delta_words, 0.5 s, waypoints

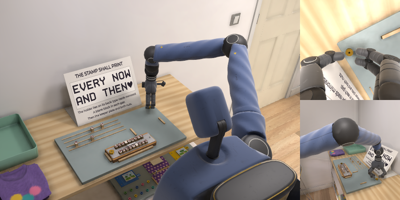R 71 1258 1655, 0 100 0, 7 0 -100, 27, tips 0 -25 159, 15 24 160, -15 24 160. Base. Camera 1310, 4 60 80, 100 -6 0

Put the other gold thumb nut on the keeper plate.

R left 3 down 24 away 5 open 1t500499500i500500500m500500500 B500500500
